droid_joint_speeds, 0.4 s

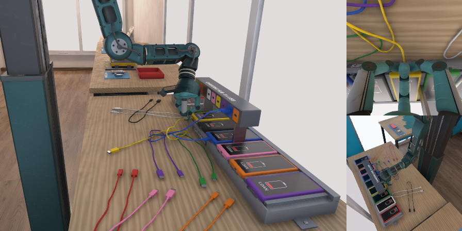R joints -1 7 84 -33 -106 -55, 413 -54 41, 16 -1 -99, 59 81 9, 17, tips 0 -14 138, 14 8 138, 18 -10 119. Torso joints 825. Base. Camera 61 -925 412, 29 89 -36, 95 -30 4

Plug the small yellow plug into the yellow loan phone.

[0.00, 0.07, -0.09, 0.00, 0.02, 0.01, 0.90, 0.000, 0.000, 0.000, 0.000, 0.000, 0.000, 0.002, 0.000, -0.004, 0.000, 0.000, 0.000, 0.000]
